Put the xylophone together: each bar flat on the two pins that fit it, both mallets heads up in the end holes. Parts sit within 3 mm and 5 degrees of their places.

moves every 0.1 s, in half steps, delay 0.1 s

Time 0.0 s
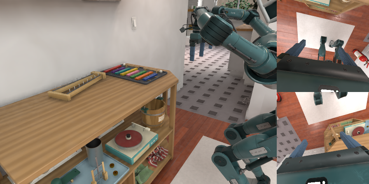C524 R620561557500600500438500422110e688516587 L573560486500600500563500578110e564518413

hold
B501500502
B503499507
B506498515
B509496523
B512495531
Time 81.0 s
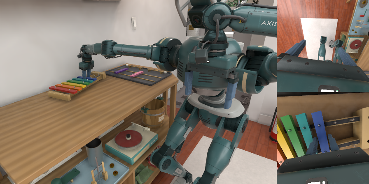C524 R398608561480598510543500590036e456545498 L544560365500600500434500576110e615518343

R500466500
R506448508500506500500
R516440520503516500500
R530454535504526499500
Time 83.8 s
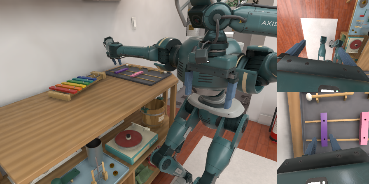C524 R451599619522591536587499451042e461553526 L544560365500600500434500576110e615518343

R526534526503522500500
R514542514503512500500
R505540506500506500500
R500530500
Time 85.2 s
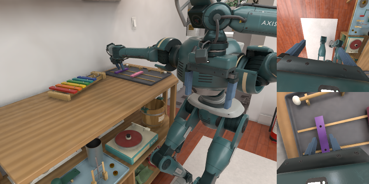C524 R456613623526590533579500438042e464558534 L544560365500600500434500576110e615518343

hold
hold
R500500500500498500460
R500500500500498500460
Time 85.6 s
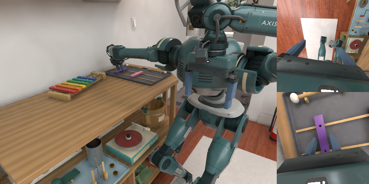C524 R456614623526590534579500438042e464558534 L544560365500600500434500576110e615518343

R500500500500500500460
hold
R500500500
hold
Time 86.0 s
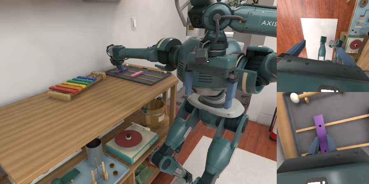C524 R456614623526590534579500439027e464558534 L544560365500600500434500576110e615518343

R500496500
R500476500
R499450498500498500500
R491424492500492500500
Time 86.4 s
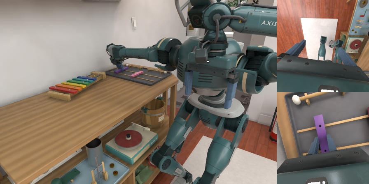C524 R456611623526590534579500439027e464558534 L544560365500600500434500576110e615518343

R483412485500484500500
R473436476500474500500
R465472466500466500500
R459494461500460500500
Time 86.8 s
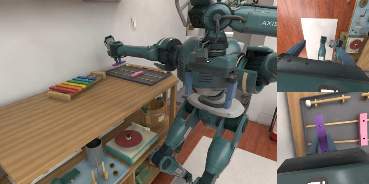C524 R451596620521591537587500451027e462552529 L545560365500600500434500576110e615518343

R457500463500460500500e483496447
R457502463500460500500e485498453
R459500461500460500500
R457500460500460500500
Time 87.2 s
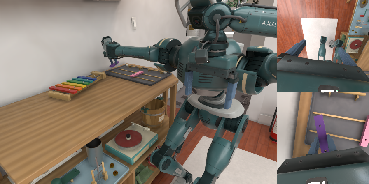C524 R442596611509590542598500478027e458551518 L544560365500600500435500576110e615519343

R459500461500460500500
R459500461500460500500
R457500460498462501500
R457500460498462501500
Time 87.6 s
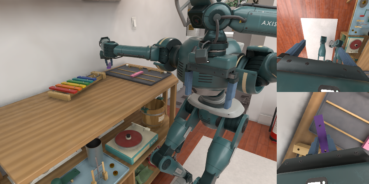C524 R434596603497590543600500507027e456548509 L544560365500600500434500576110e615518343

R457500460500460500500
R459500459500458500500
R459500459500460500500
R459500459500460500500
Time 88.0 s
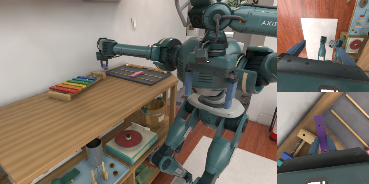C524 R425596595485590540593500536027e456545502 L544560365500600500434500576110e615518343

R458500457500460500500
R459500459498460501500
R459500459498460501500
R458500457500460500500
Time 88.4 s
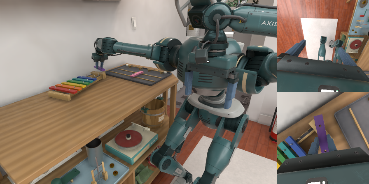C524 R416596586474590534579500561027e456541498 L544560365500600500434500576110e615518343

R459498456500460500500
R459498456500460500500
R460500457500462503500
R463504460501464502500e499500493
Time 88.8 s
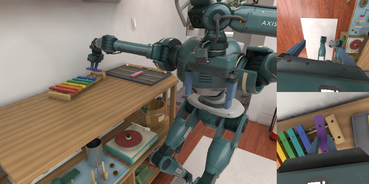C524 R408596577466590525558499581027e457539495 L544560365500600500434500576110e615518343

R470508465500468500500
R481516479500480500500
R494520492
R500516500
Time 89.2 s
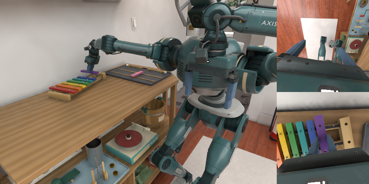C524 R402599571461590519542499591027e457539494 L544560365500600500434500576110e615518343

hold
R500502500
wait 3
R501508502499500498500
R503516503
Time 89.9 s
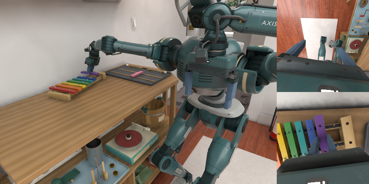C524 R402600571461590519543499591027e457540494 L544560365500600500434500576110e615518343

R503520503
R502522499
R502524499
R500524500
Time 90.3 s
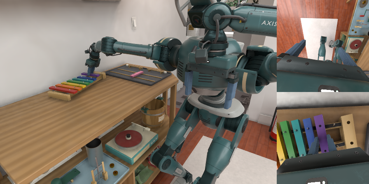C524 R403604571462591518542499591027e456541495 L544560365500600500434500576110e615518343

R500516500
hold
hold
R501502502500502500510
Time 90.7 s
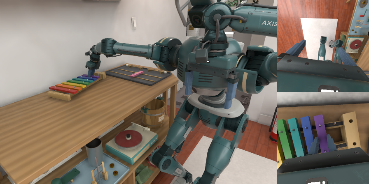C524 R403607571462591519542499591027e456543495 L545560365500600500434500576110e615518343

R501502502500502500509
hold
hold
R500496500
R500474500
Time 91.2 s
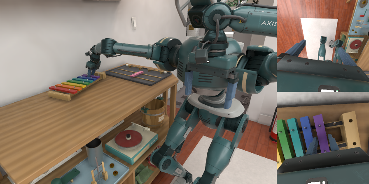C524 R403608571462591519543499590036e456543495 L544560365500600500434500576110e615518343

R503452500500502500500
R521442506500512500500
R541448516500524500500
R556468522500534500500
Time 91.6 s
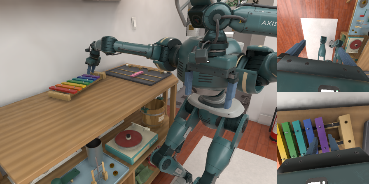C524 R404599572463591520546499589036e457539494 L544560365500600500434500576110e615518343

R562490522500538500500
R564504523500540500500
R567506523499540498500
R567504523500540497500
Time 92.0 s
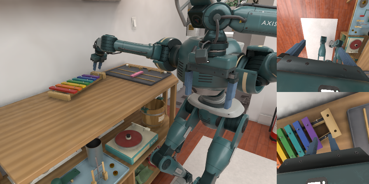C524 R417596576468590529568500573036e458538490 L544560365500600500434500576110e615518343

R567504523502540499503
R567504523502540499500
R569502522500540500500
R569502522499540498500
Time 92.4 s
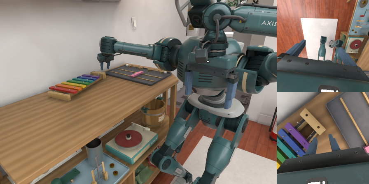C524 R431596581479590537586500551039e457540488 L544560365500600500434500576110e615518343

R568504520499540498500
R566504521500540500500
R569504522502540499500
R569502522500540497500
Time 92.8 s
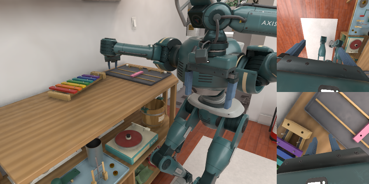C524 R445597585490591541597500524039e457542488 L544560365500600500434500576110e615518343

R568504520499540498500
R568504520500540500500
R569502519500540500500
R569502519500540500500
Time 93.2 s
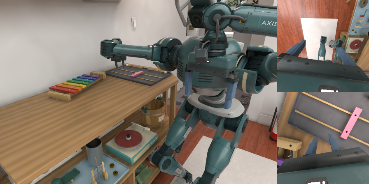C524 R460598590502591542600500494039e456544492 L544560365500600500434500576110e615518343

R569504519500540500503
R566504519500540497500
R566502519500540497500
R566502519500540500500
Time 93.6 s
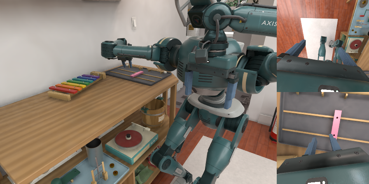C524 R474598594515591540594500466042e456547498 L544560365500600500434500576110e615518343

R565508517500538500500
R551524513500530500500
R535540508500520500500
R518544503500510500500
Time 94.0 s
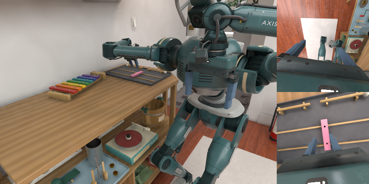C524 R487601597524591535582500442042e456549506 L545560365500600500434500576110e615518343

R506538501
R500524500
hold
R500502500
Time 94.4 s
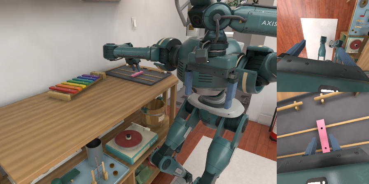C524 R490608598526591533579500439042e456551507 L544560365500600500434500576110e615518343

hold
hold
R500512500502502499500
R502524499
R502528499
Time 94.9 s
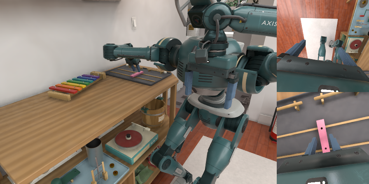C524 R490609598526590534579500438042e456551507 L545560365500600500434500576110e615518343

R502524499
R500514500
hold
hold
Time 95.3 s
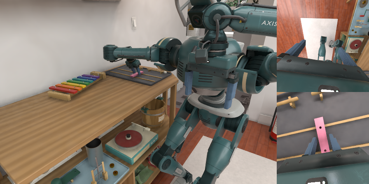C524 R490614597527590534579500438042e456553508 L544560365500600500434500576110e615518343

R500500500500500500460
R500500500500500500460
R500500500500500500460
hold
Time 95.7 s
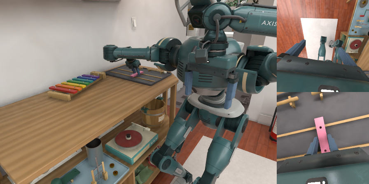C524 R490614598527590534579500438028e456553508 L544560365500600500434500576110e615518343

hold
hold
R500496500
R500476500
R498450501
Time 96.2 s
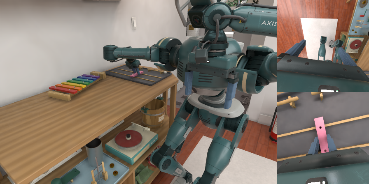C524 R490614598527590534579500438027e456553508 L544560365500600500434500576110e615518343

R489422499500492500500
R475412497500484500500
R457436494500474500500
R443472492500464500500
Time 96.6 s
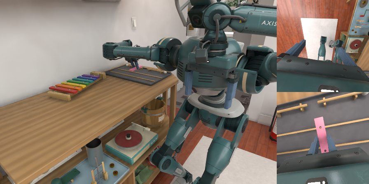C524 R487600597525590535582500443027e456549505 L544560365500600500434500576110e615518343

R436494490500460500500
R434500491500460500500
R436500490500460500500
R436500490500460500500
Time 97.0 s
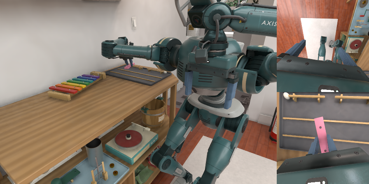C524 R475596595515590541594500467027e456546499 L544560365500600500434500576110e615518343

R434500489500460500500e501494479
R433500487500460500500e502494486
R434502489498460501500e502492486
R434500489500460503500e502488490
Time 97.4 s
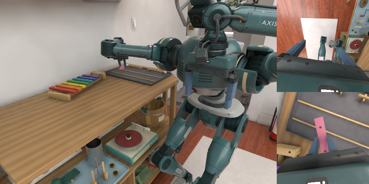C524 R461596593503590543600499495027e456544495 L544560365500600500434500576110e615518343

R436500487501460502500
R436500487500460500500
R436500487500460500500
R436500487498460501500
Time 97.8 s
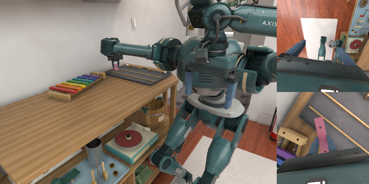C524 R447596590490590542597499524027e457542493 L544560365500600500434500576110e615518343

R435500486498460501500
R435500486500460500500
R437498486500460500500
R437498486501460502500
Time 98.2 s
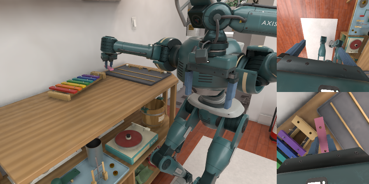C524 R434596588479590537586499551027e457539494 L544560365500600500434500576110e615518343

R437500486500460503500
R436500485498460501500
R436498485500462500500
R437500486500462500500
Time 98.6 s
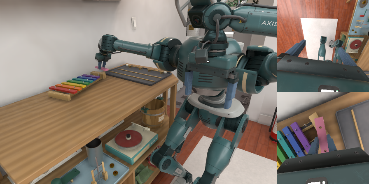C524 R420596585469590529567499574027e457538497 L544560365500600500434500576110e615518343

R443502487500464500500
R452506488498468501500
R470514491500480503500
R490520498
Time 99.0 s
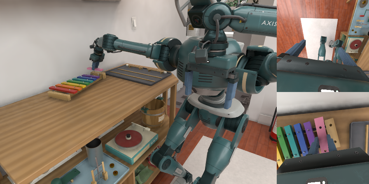C524 R408597582463591520546499589027e457538502 L544560365500600500434500576110e615518343

R499516498
R500508500
hold
hold
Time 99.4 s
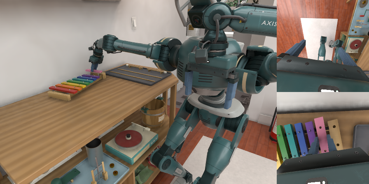C524 R407600581462590519543499590027e457539503 L544560365500600500434500576110e615518343

hold
R500510500499498498500
R500518500
R498524501
R500524500
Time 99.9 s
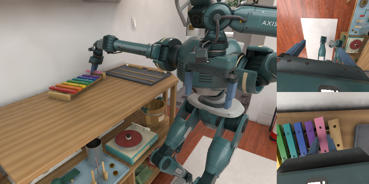C524 R407602581462591518543499590027e457540504 L544560365500600500434500576110e615518343

R500526500
R500526500
R500516500
R500506500
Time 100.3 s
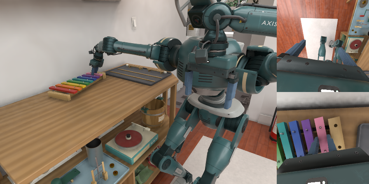C524 R407607582462591519543499590027e457542504 L544560365500600500434500576110e615518343

hold
hold
R500506500500500500510
R500506500500500500509
hold
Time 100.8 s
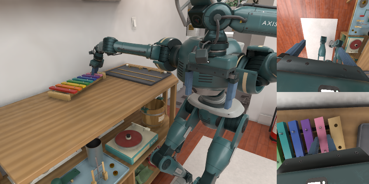C524 R407608581462591519543499590029e457542504 L545560365500600500434500576110e615518343

hold
R501486502
R501464502
R517442505
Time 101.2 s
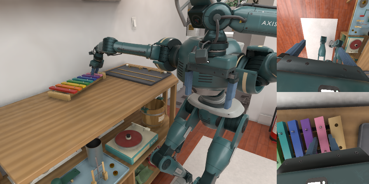C524 R407608581462591519542499591037e457542504 L544560365500600500434500576110e615518343

R543434509499502498500
R573446513499504498500
R593468517499504498500
R605486518497504497500
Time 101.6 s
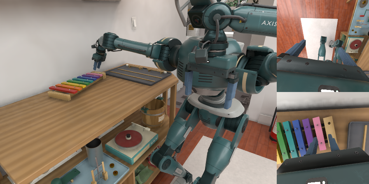C524 R415596583463591519544499590036e458535502 L544560365500600500434500576110e615518343

R610494522497506497500
R610496522497506497503
R610496522497506497500
R609498520497506497500
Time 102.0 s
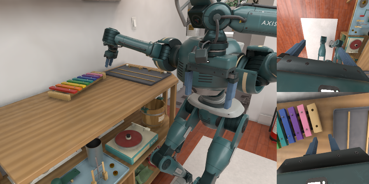C524 R438593587465592519547500588039e460530503 L544560365500600500434500576110e615518343

R612500521497506497500
R612502521497504497500
R610502522497504497500
R607504521499506496500
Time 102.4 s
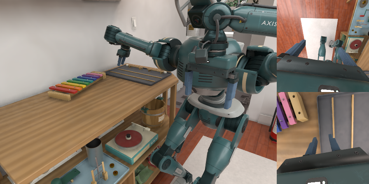C524 R461593592467593519551501586039e461528510 L544560365500600500434500576110e615518343

R610506522499506496500
R609506520497506497500
R610508522497506497500
R610510522497506497500
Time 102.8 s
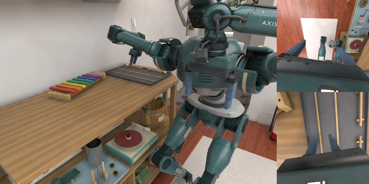C524 R484594596470594519554500584039e464529522 L544560365500600500434500576110e615518343

R610512522500506497500
R609514520500506497500
R609514520497506497500
R609516520497504497500
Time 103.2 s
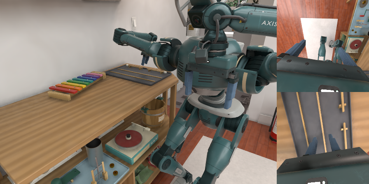C524 R507596601473594519558500582039e470535538 L544560365500600500434500576110e615518343

R609518520499504498500
R596524517500506497500
R575530514
R549532510
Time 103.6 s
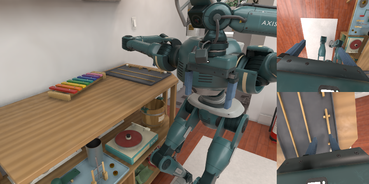C524 R529600605475595519560500580039e480548554 L545560365500600500434500576110e615518343

R521530504500502500500
R504524502
R498514501
hold
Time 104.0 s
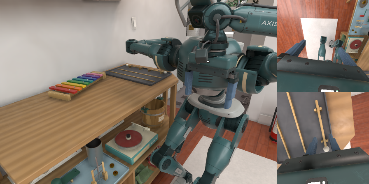C524 R536606606476595519561500579039e484553558 L544560365500600500434500576110e615518343

hold
R499500498
hold
hold
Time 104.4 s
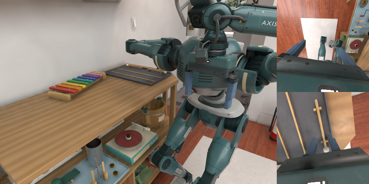C524 R536607606476595519562500579039e484553558 L544560365500600500434500576110e615518343

hold
R497512503500500500487
R493524508500500500482
R492530509
R492528506500502500500
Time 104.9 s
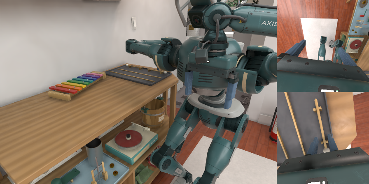C524 R535609607476595519562500579027e484553558 L544560365500600500434500576110e615518343

R494524505
R494522505
hold
R500504500
